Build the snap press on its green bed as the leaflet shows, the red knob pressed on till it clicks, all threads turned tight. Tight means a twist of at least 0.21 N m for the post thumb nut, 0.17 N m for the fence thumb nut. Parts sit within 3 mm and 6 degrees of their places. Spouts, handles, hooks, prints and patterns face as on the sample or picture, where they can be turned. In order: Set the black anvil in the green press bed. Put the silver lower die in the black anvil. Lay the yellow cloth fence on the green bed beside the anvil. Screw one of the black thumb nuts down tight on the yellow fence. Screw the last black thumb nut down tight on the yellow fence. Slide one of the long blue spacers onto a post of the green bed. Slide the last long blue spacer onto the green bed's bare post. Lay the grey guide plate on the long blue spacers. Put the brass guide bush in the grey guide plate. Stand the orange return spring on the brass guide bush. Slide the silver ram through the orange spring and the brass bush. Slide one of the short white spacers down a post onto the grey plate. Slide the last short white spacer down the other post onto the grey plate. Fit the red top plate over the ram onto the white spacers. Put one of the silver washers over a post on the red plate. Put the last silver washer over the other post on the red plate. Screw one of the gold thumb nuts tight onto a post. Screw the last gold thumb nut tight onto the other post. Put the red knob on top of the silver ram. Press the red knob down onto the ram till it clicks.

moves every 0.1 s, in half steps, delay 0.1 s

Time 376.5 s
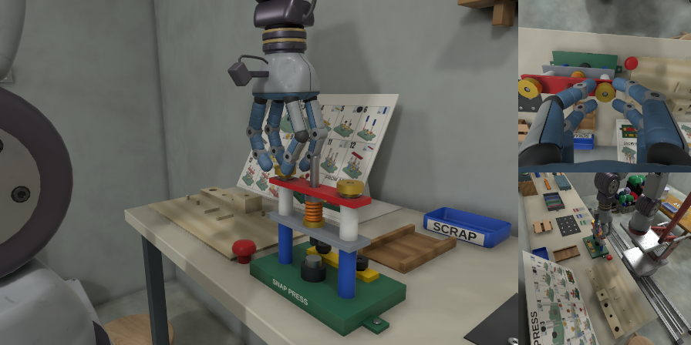C513 R509528380500600500426500568022t518481647i518519647m482519647r482480647e458409322

R500500500500380498500
R500502500500380498500
R500504500500384500500
R500510500498400500500
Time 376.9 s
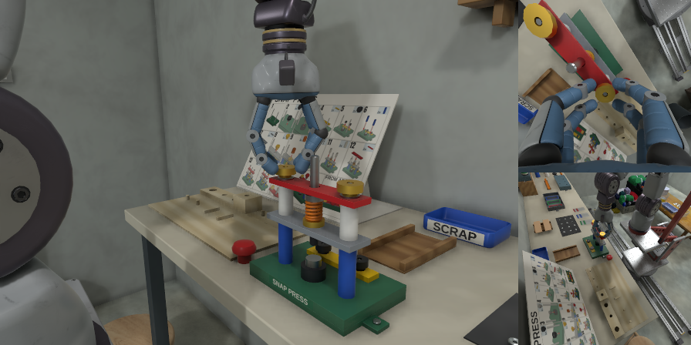C513 R509528380501600501400501491022t518481647i518519647m482519647r482480647e458409322

R500512500500420500500
R500508500500452500500
hold
R500500500
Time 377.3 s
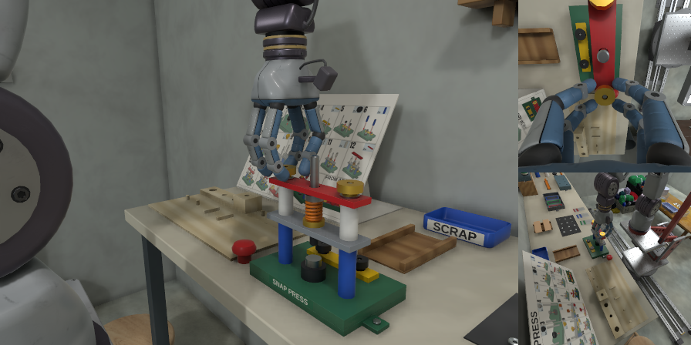C513 R509530380500600500421500439022t518481647i518519647m482519647r482480647e459409323

hold
hold
Rt500504500i500496500m500496500r500504500
Rt500505500i500495500m500495500r500506500
Rt500505500i500495500m500495500r500506500
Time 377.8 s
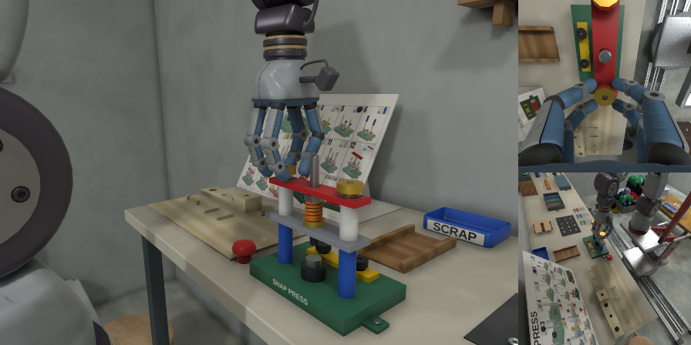C513 R509530380500600500421500438019t518483647i518517647m482518647r482482647e459409323

Rt500505500i500495500m500495500r500506500
Rt500505500i500495500m500495500r500506500
Rt500505500i500495500m500494500r500503500
Rt500501500i500497500m500500499r500501499
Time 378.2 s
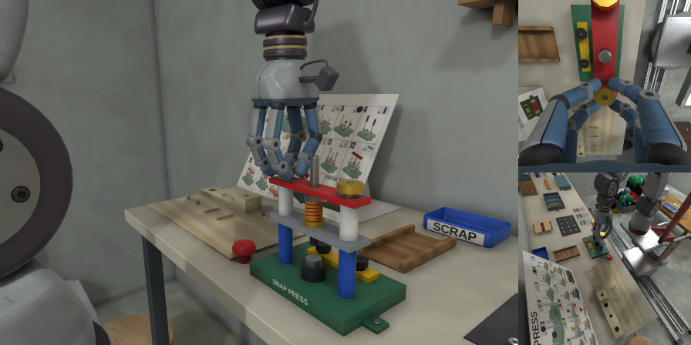C513 R509530380500600500421500438008t518489647i518512647m482513647r482487648e459409323

Rt500506497i500491496m500490496r500511495
Rt500511494i500484492m500483492r500519491
Ri500484492m500482492
R500498500500516500500
R500498500500544500500m500484493
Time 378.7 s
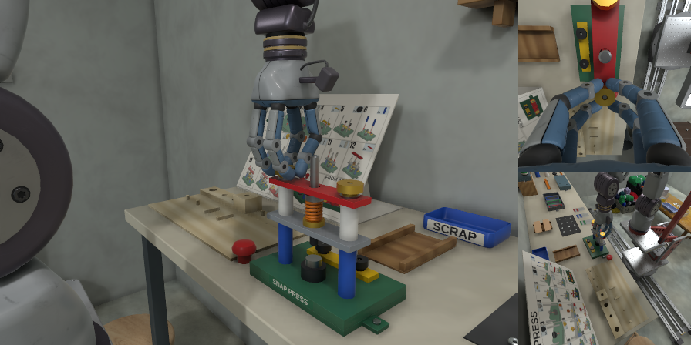C513 R509530380500600500421500438003t518491646i518510646m482511646r482489646e459409323

R500498500500578500500
R500498500500604500500
R500498500500620500500
R500498500500626500500
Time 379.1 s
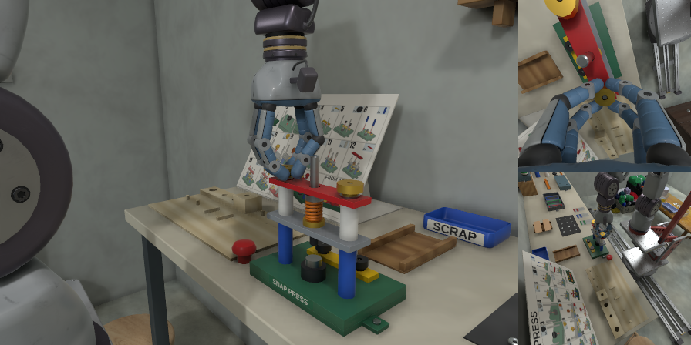C513 R509530380500600500402500481002t519491646i518509646m482511646r482489646e459409323

R500498500500626500500t500510495i500484492m500481491r500519491
R500498500500626500500t500512495i500482491m500479490r500521490
R502498500500626500500t499513494i500480489m500477488r500523488
R502498500500626500500t499510495
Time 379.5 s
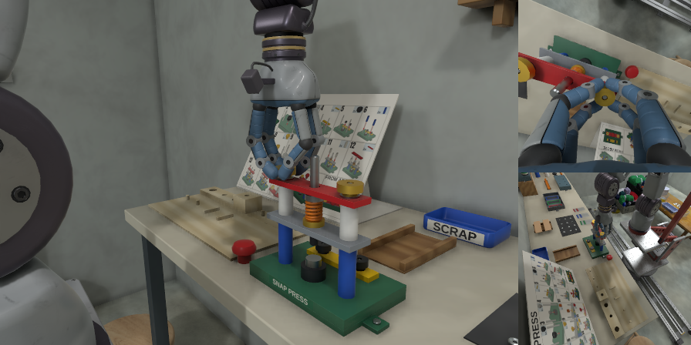C513 R508530380500600500422500562000t519495644i518508645m482511646r482490646e459409323

R502498500500628500500m500478489
R502498500500628500500
R502498500500626500500
R502498500500626500500
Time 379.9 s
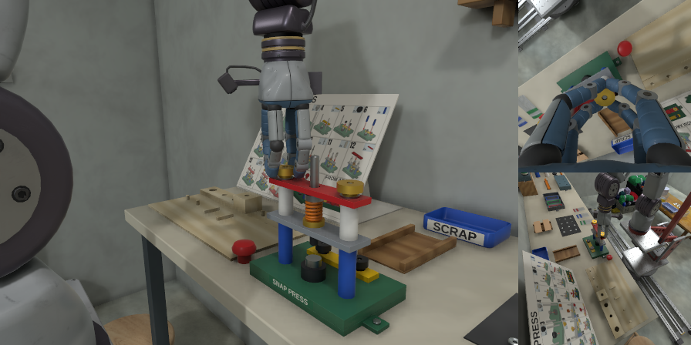C513 R508531380501600500498500600000t519496644i518508645m482511646r482490646e459409324

R502498498500626500500
R502496498500626500500
R502496498500626500500
R502498498500628500500
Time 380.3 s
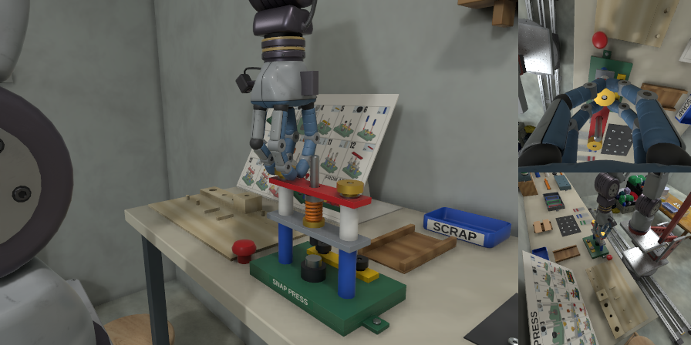C513 R508531380501600500575500566000t519496644i518508645m482511646r482490646e459410324

R502496498502628500500
R502496498502626500500
R500496498502626500500
R500496498500626502500
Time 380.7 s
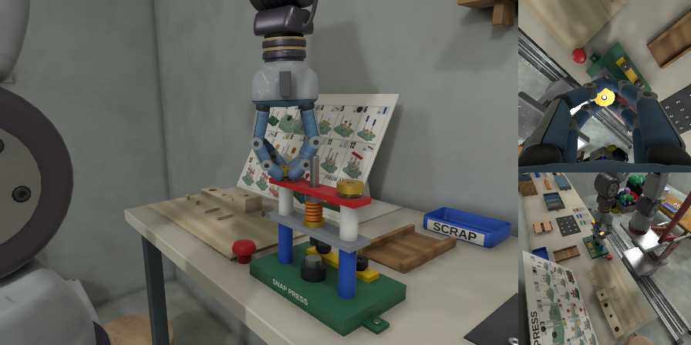C513 R509531380501600500599499484000t519496644i518508645m482510646r482490646e459410324

R500496498500618500500
R500496498500600500500
R500496498500580500500
R500496498502566500500
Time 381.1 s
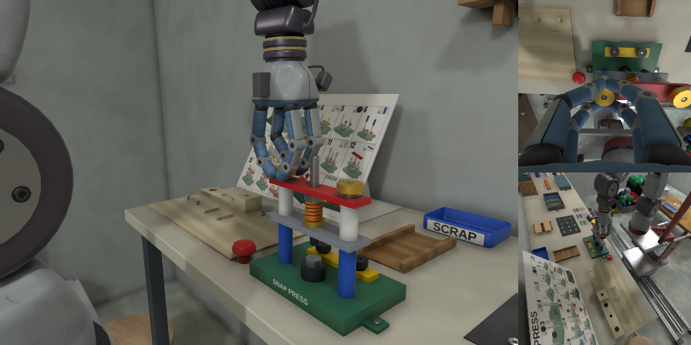C513 R509531380500600500558500418000t519496644i518508645m482510646r482490646e459410324

R500496500500560500500t499508496i500484492m500481490r500520490
R500496500500558500500t499509495i500482490m500479489r500522489
R500496500500558500500i500483491r500520489
R500496500502558498500t499511495i500482491m500481490r500521489
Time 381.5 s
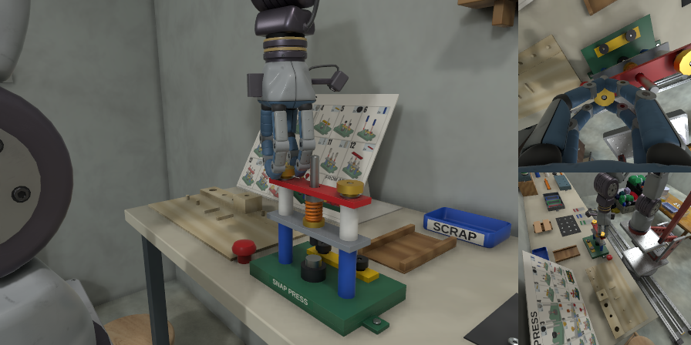C513 R509531380500600500518500402000t520495644i518506644m482508645r482492646e459410324

R500496500500556500500
R500496500500556500500
R502496500500558500500
R502496500500558500500
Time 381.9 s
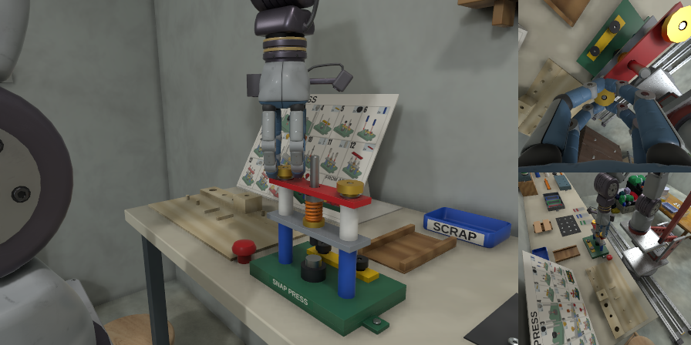C513 R509531380500600500479500402000t520496644i518505645m482507645r482493645e459410324

R502496500500546500500
R500496500500526500500
Rt499511494m500480490r500520489
hold
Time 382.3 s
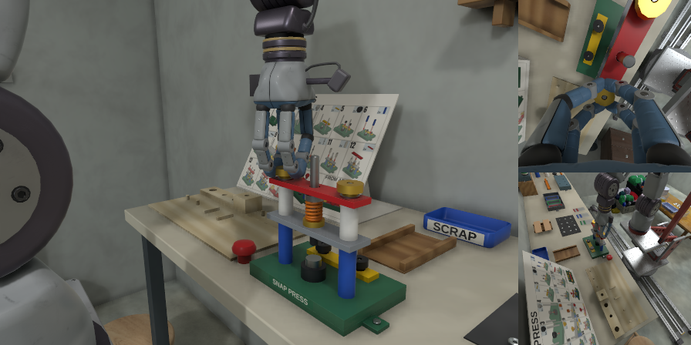C513 R508531380500600500451500413000t520495645i518504644m482507645r482494645e459410324

hold
R502494500t499509495i500486492m500483491r500517491
Rt499499499i500498498m500494497r500505497
Rt499489502i500511502m500508501r500491501
Rt499485502i500516502m500512501r500486501
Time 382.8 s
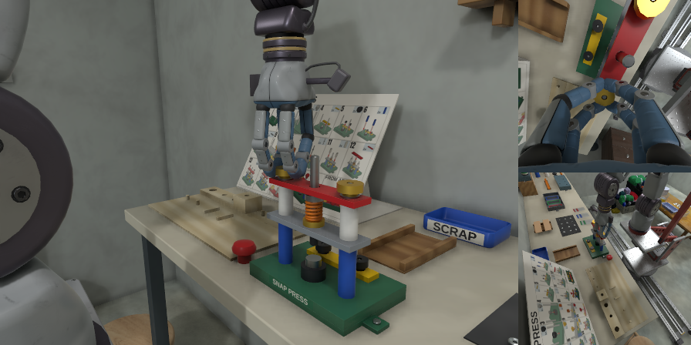C513 R508531380500600500451500413000t520494644i518505645m482508645r482494645e459410324

Rt499485502i500517502m500513501r500485501
Rt499493501i500514501m500511501r500487501
Ri500505500m500504500r500494500
R498492500t500499500i500502500m500502500
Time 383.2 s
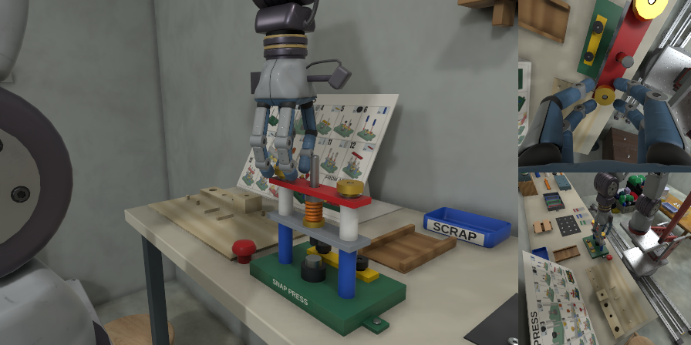C513 R509530380500600500450500413028t519479647i518522647m482522646r482478647e459409323

R498480500t500495500i500503500m500504500r500496500
R493464503500498500500t500494500i500504500m500505500
R486454511500492500500
R472458522500484500500r500498500
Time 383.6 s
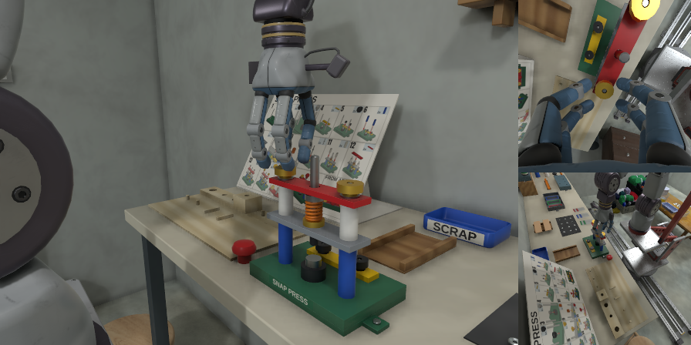C513 R508525381500600500451500413036t518474647i518526647m482526646r482474646e457409321

R459478530500478500500
R450506538500472500500
R449534540500466500500
R454562537500460502500
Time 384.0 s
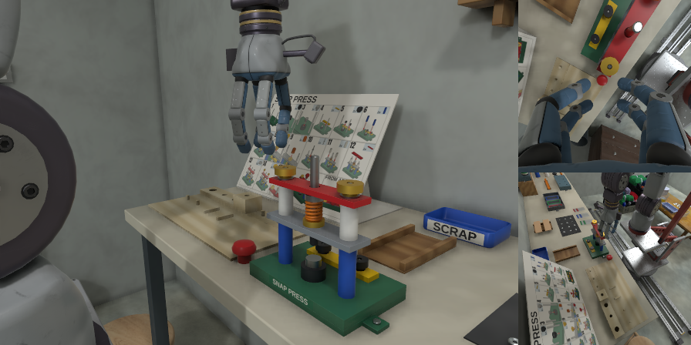C513 R501521386501600500463500407038t518473647i518527647m482527646r482473647e454409320

R464586527500456502500
R477600519500460502500
R488606511500472500500
R495598505500484500500
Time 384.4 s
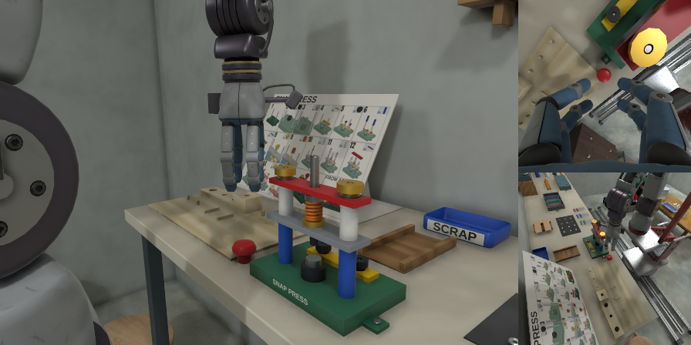C513 R493537392500600500491500400038t518473647i518527647m482527646r482473647e459411331

R498582500
R500560500
R500540500
R500522500
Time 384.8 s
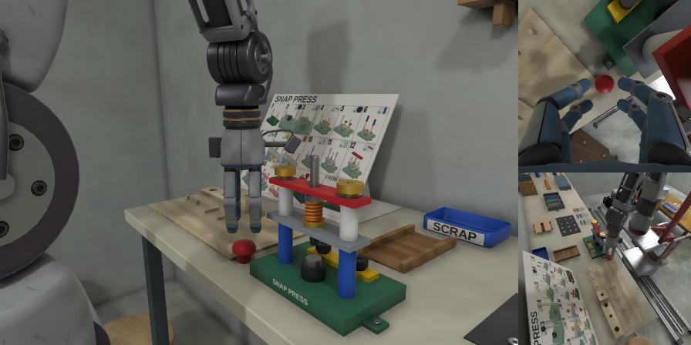C513 R493554392500600499498499400038t518473647i518527647m482527646r482473647e465415343

hold
hold
hold
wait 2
R498510500500494500500
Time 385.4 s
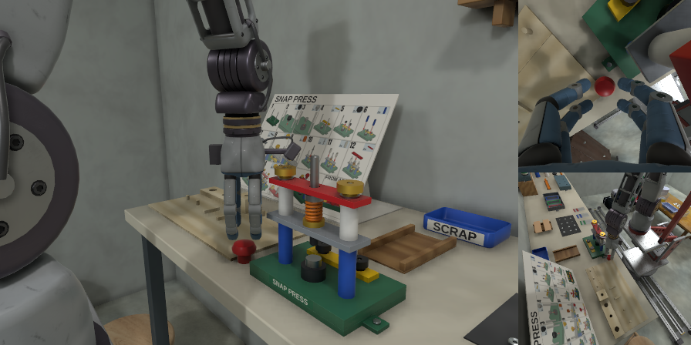C513 R493557392500600500498500400038t518473647i518527647m482527646r482473647e467416345

R496522499500488500500
R496534499500486500500
R498538498500488500500
R498534500500492500500
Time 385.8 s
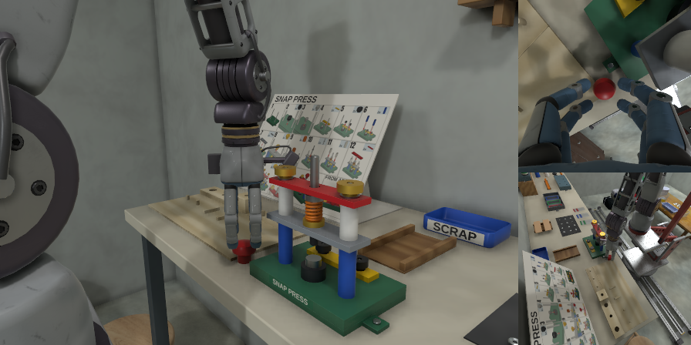C513 R492561392500600500505500400038t518473647i518527647m482527646r482473647e468418348

R500522502
R500510502
hold
hold
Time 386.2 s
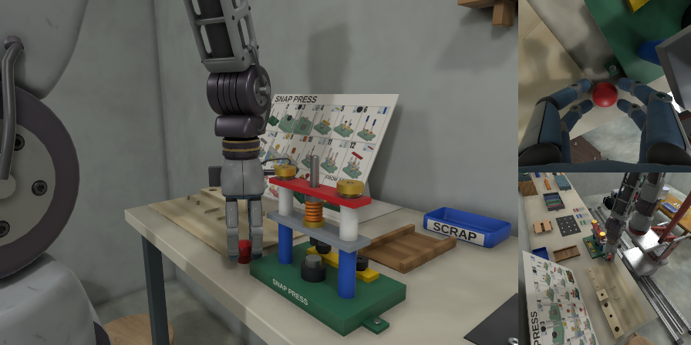C513 R492566392500600500507500400038t518473647i518527647m482527646r482473647e470420352

Rt500502500i500498500m500499500r500502500
Rt500506500i500495500m500496500r500505500
hold
Rt500506500i500495500m500496500r500505500
Rt500506500i500495500m500496500r500505500
Rt500506500i500495500m500496500r500505500
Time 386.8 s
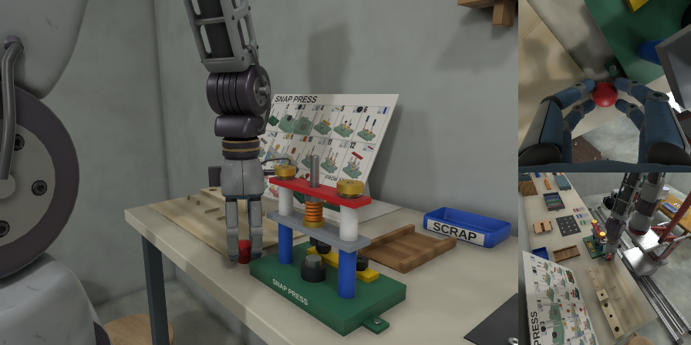C513 R492565392500600500507500400027t518479647i518522647m482523646r482478647e470420352

Rt500501500i500498500m500496500r500505500
Rt500503499i500496499m500497499r500503499
Rt500508497i500489496m500490497r500510497
Rt500511496i500486495m500487496r500513495
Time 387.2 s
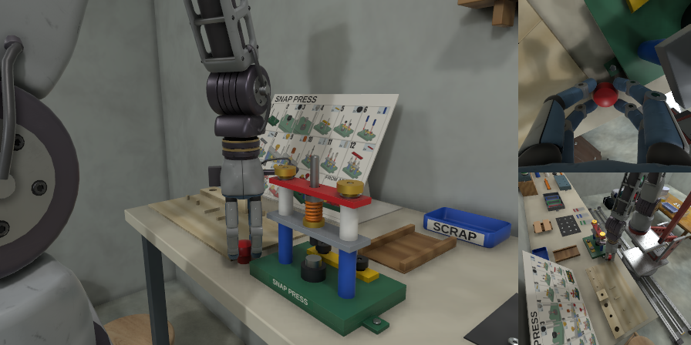C513 R492565392500600500507500400023t518481647i518521647m482522647r482480647e470420352

hold
Rm500488496
Rt500508497r500511496
hold
hold
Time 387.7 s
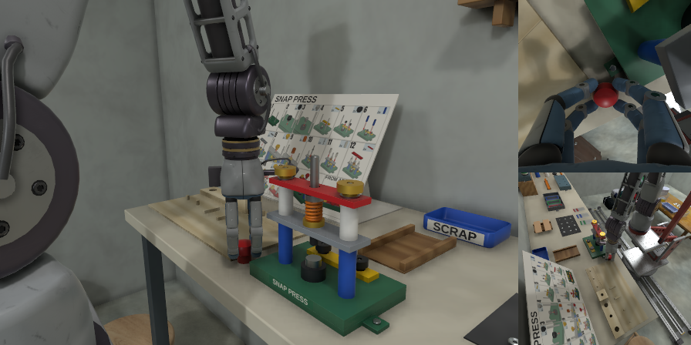C513 R492566392500600500507500400020t519483647i518519646m482521646r482482646e470420352

R500486500
R500468500
R500444500
R500428498
R500408498
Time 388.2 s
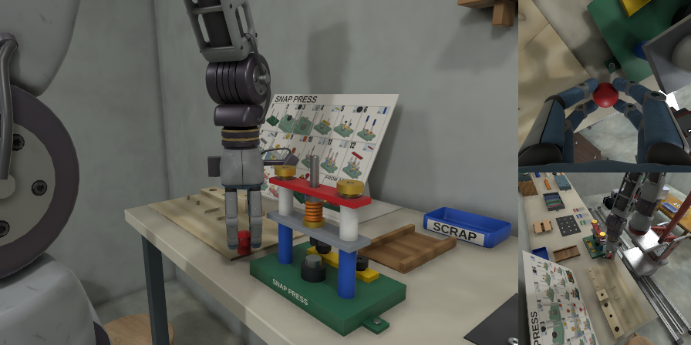C513 R492560392500600500507500400020t519483647i518519646m482520646r482482646e467417347

R504396497
R509390492500498500500t499509496i500486495m500487495r500512495
R517394482t499510496i500484494m500485495r500514495
R529400472t500511495i500482493m500483494r500516494
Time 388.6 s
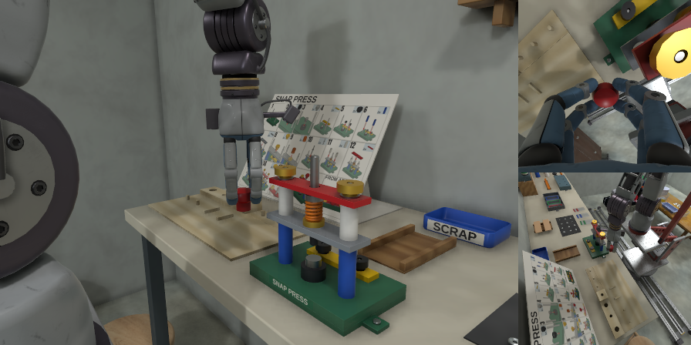C513 R493540392500600500508500400019t519484646i518519646m482520646r482482646e459411332

R541408461t500512495
R554420451500498500500
R560434442
R567448436
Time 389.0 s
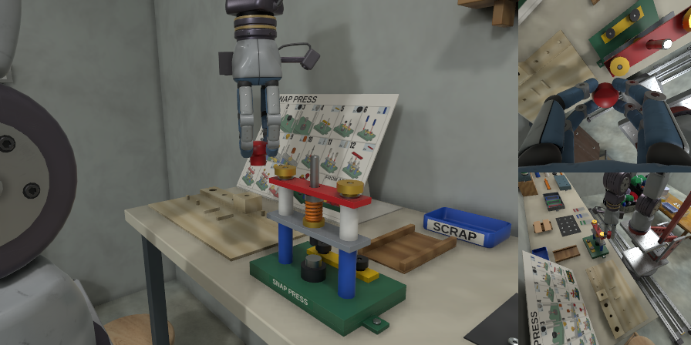C513 R499523386500600500508500400019t519484646i518519646m482520646r482482646e453408319

R567460436
R560478444
R546494454
R530508474
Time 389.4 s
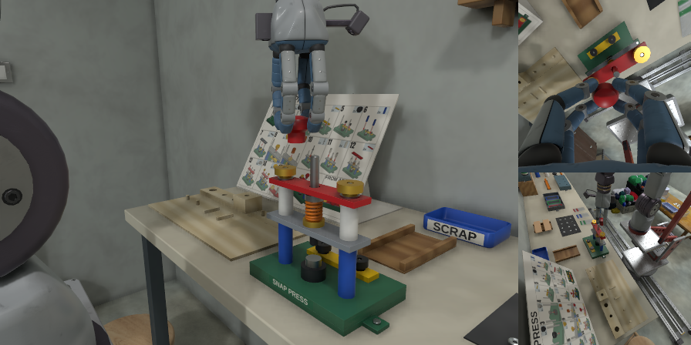C513 R513513372500600501509501400019t519484646i518519646m482520646r482482646e451408314

R514514487t499508497i500488496m500488496r500511496
R504514497
hold
hold
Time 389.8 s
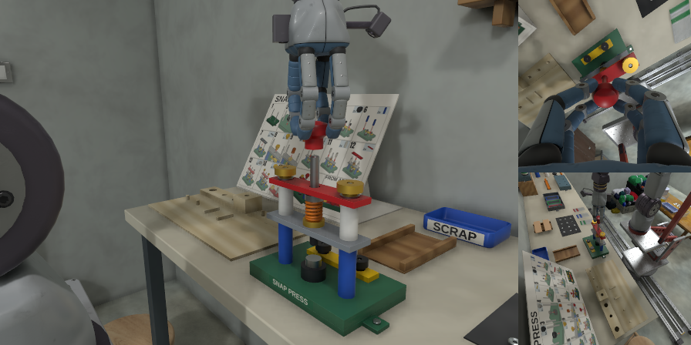C513 R517515368500600500509500400019t518483646i518519646m482520646r482482646e453408314

hold
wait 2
R502504500
R502508502
R502508502500500502500
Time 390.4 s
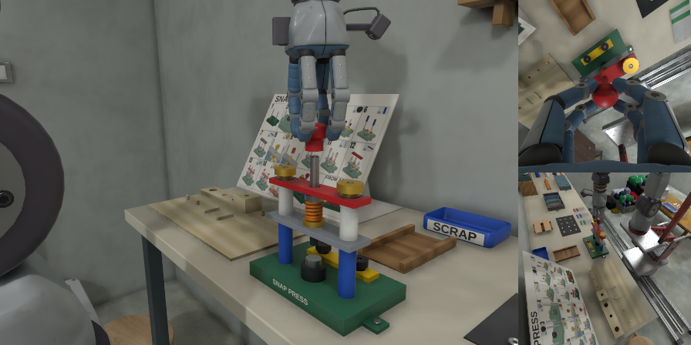C513 R517515368500600500509500400019t518483646i518519646m482520646r482482646e453408314

R500508502
R500510500
R500512500
R500510500
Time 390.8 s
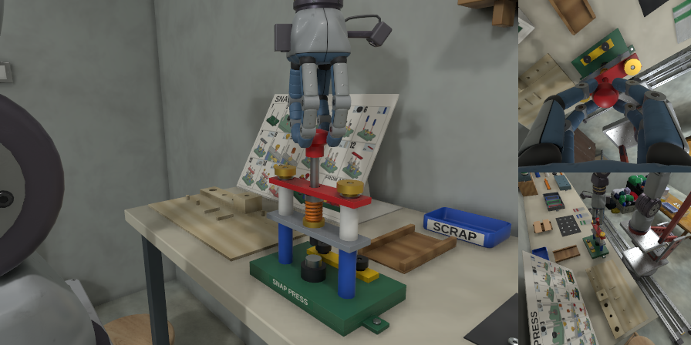C513 R518517369499600500509501400019t518483646i518519646m482520646r482482646e454408315

R500510500
R500512500
R500512500
R500512500
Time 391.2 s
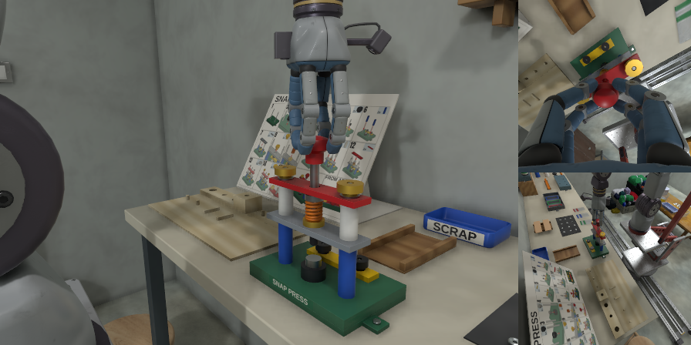C513 R518520369499600500509500400019t518483646i518519646m482520646r482482646e455408316

R500508500
R500500500t500509497i500486495m500486495r500513495
Rt500510497i500485495r500514495
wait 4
Rt500508497i500488496m500488496r500511496
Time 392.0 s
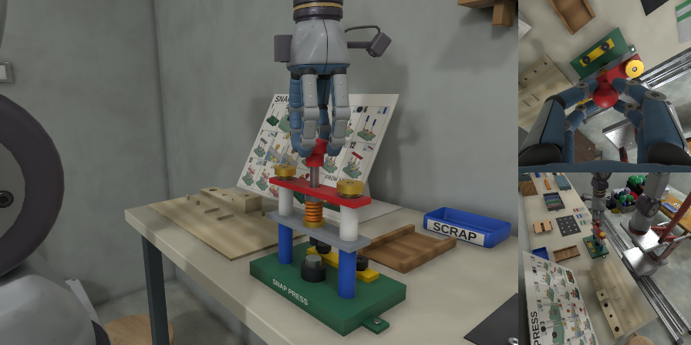C513 R518520369499600500509500400019t519483647i518519646m482520646r482482646e455408316

Rt500503499i500495499m500495499r500504499
Rt500499500i500501500m500501500r500499500
hold
Rt500499500i500501500m500501500
Rr500499500
R500500500t500497500i500502500m500502500r500498500
Rt500492500i500506500m500506500r500494500
Ri500507500m500507500r500494500
Rt500496500i500504500m500505500r500496500
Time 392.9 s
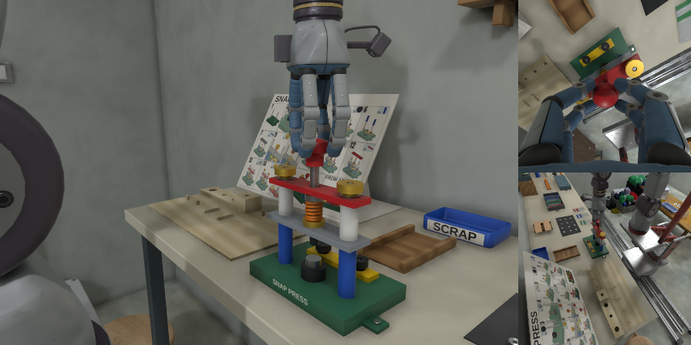C513 R518520369499600500509500400028t519478647i518522646m482524646r482478646e455408316

Ri500501500m500501500r500499500
R500494500i500499500m500498500
R500488498
hold
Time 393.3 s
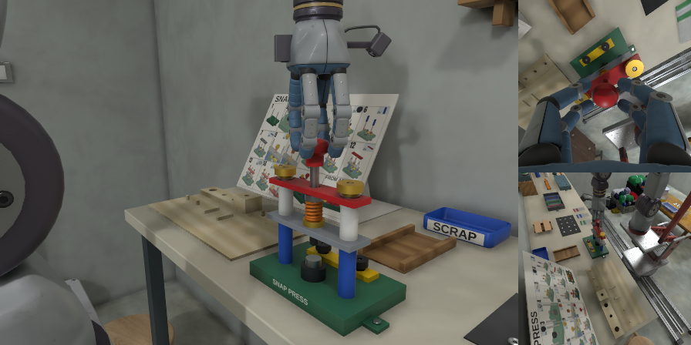C513 R518520369499600500509500400036t519474647i518526646m482528646r482474646e455408316

hold
R500500500
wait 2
Rt500504499i500497500m500498500r500503500
Rt500506499i500494500m500494500r500506500
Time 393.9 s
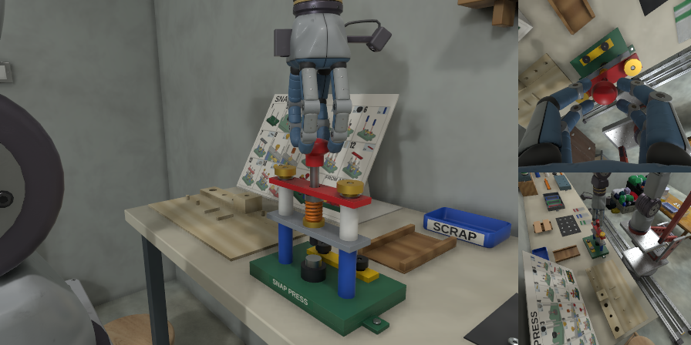C513 R517519368499600500509500400035t519474647i518526646m482526646r482474646e455408316

Rt500505500i500491500m500491500r500509500
Rt500504500i500495500m500494500r500504500
Rt500504500i500495500m500496500r500504500
Rt500504500i500500501m500496500r500499500
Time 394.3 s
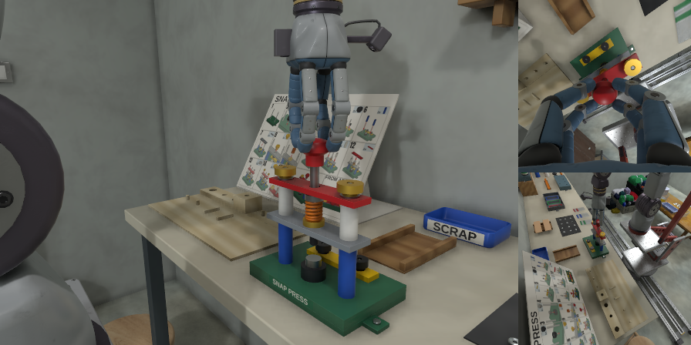C513 R517519368499600500509500400022t519481646i518519647m482519646r482481646e455408316

Rt500505498i500491497m500492497r500509497
hold
R500502500t499505498i500490496m500492497r500510497
R500508500m500494499
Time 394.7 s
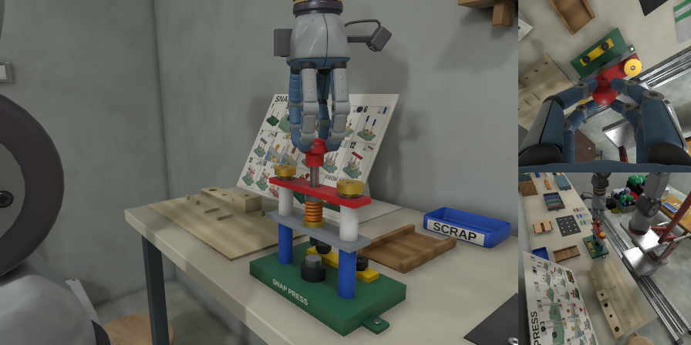C513 R517518368499600500509500400017t519483646i518516646m482516645r482483646e455408316

R500512500i500492498
R500516500t500504499r500508498
R500520500m500493498
R500526500
R500528500
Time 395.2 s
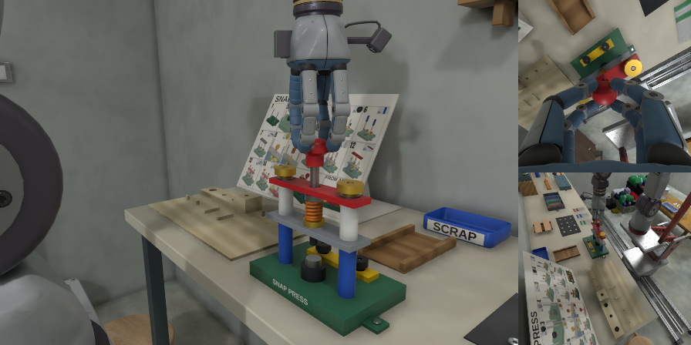C513 R518519368500600501509501400016t519484645i518516646m482516645r482483646e455408316

hold
hold
R498518498
R498512498
R498506500
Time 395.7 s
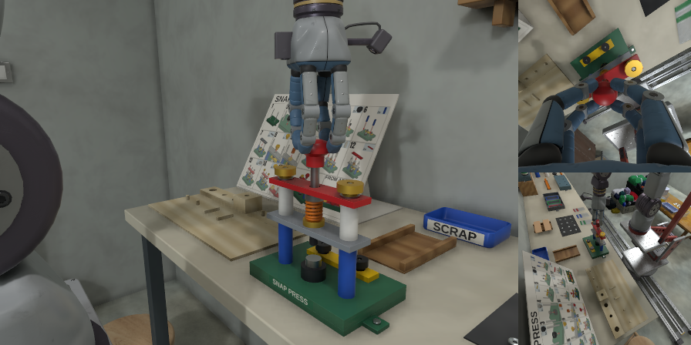C513 R518519368500600501509501400016t519484645i518516646m482516645r482483645e455408316

R500500500
R500498500
R500494500
R500492500
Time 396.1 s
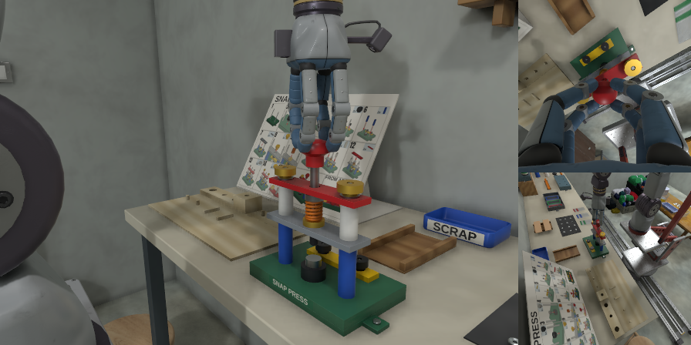C513 R518519368499600500509500400016t519484646i518516646m482516646r482483646e455408316

R500492500r500509497
R500494500t500505499i500491497m500492498r500510497
Rt500505498i500490496m500491497r500511496
Rt500506498i500488495m500489496r500513495
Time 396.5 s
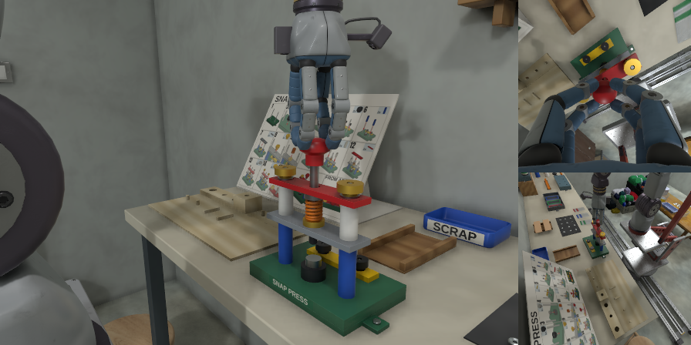C513 R517518368499600500509500400013t519486645i518515646m482516646r482483647e454408315

Ri500487494m500488495r500514494
Rt499506498i500486494m500487495r500515494
R500498500t499507497i500485493m500485494r500517493
R500504500t499508496i500483492m500484493r500518492
R500506500t499509496i500482492m500483493r500519492
Ri500481492m500482492r500520491
Rt499511495i500480490m500480491r500522490
Ri500479490
Rr500523490
Rr500522490
Rt499506497i500486494m500487494r500515493
Rt499495500i500501498m500501498r500501498
Rt499487501i500511500m500511500r500490500
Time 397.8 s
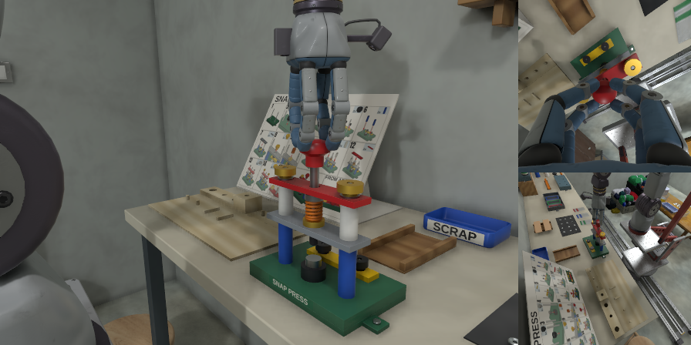C513 R517518368499600501509501400013t519486645i518515646m482515646r482483647e455408316

Rt500486502i500514501m500513501r500489500
Rt500489502i500513502m500512502r500489501
Rt500497501i500506501m500505501r500495501
Ri500501500r500499500
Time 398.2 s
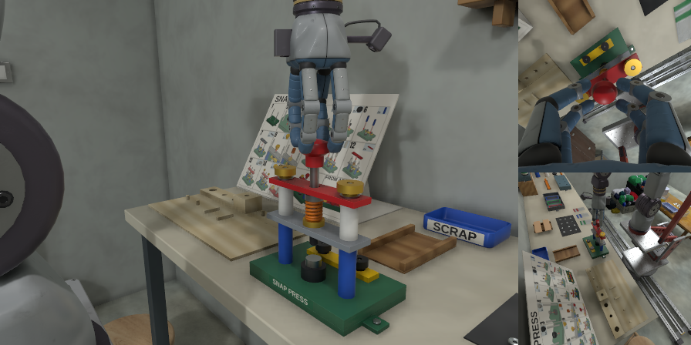C513 R517519368499600500509501400039t518472647i518527647m482527646r482473646e455408316

R500496500
R500484500
R500466500
R500444500
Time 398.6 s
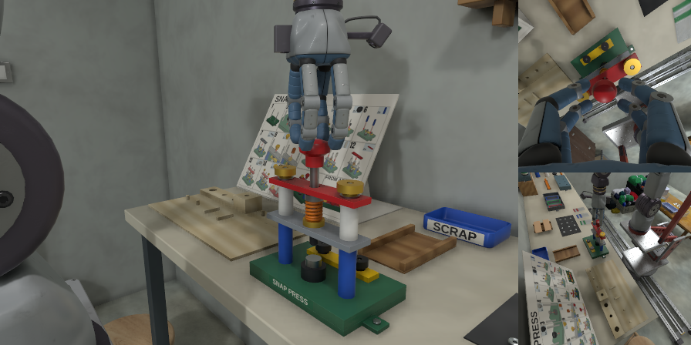C513 R517517368499600500509501400040t518472647i518528647m482528647r482472646e454408315

R500426500
R500420500
R500426500
R500446500
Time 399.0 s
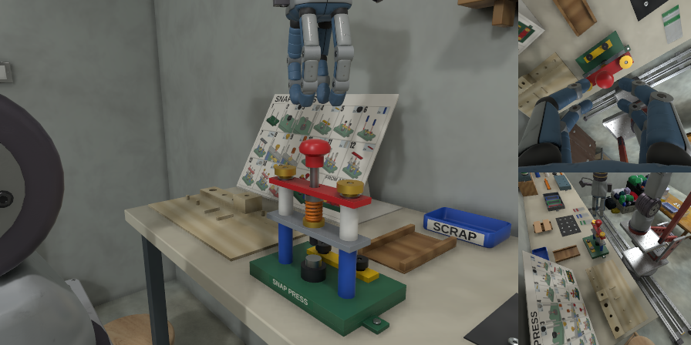C513 R518504368500600501509501400040t518472647i518528647m482528647r482472646e449408311

R500466500
R500484500
hold
hold
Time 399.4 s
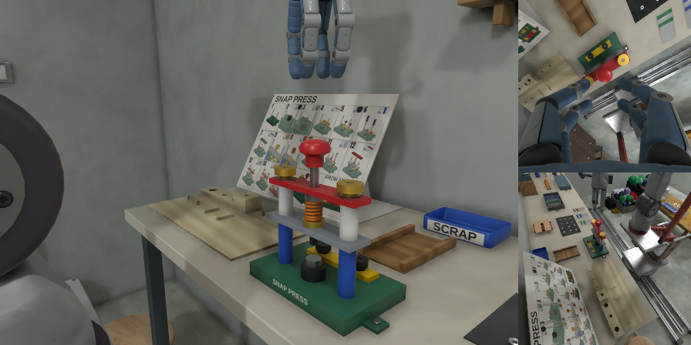C513 R517496368499600500509501400040t518472647i518528647m482528647r482472646e447408310

hold
hold
hold
hold
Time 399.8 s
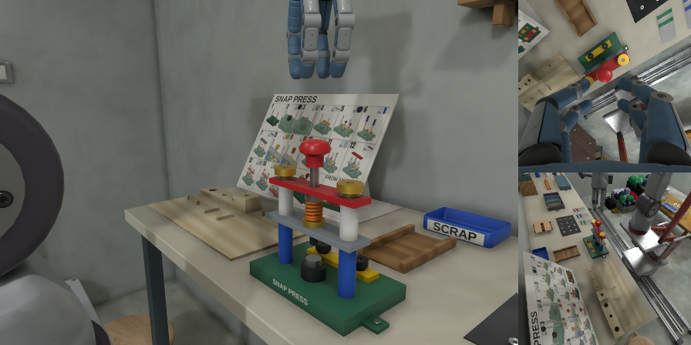C513 R517496368499600500509500400040t518472647i518528647m482528647r482472646e447408310

hold
hold
hold
hold
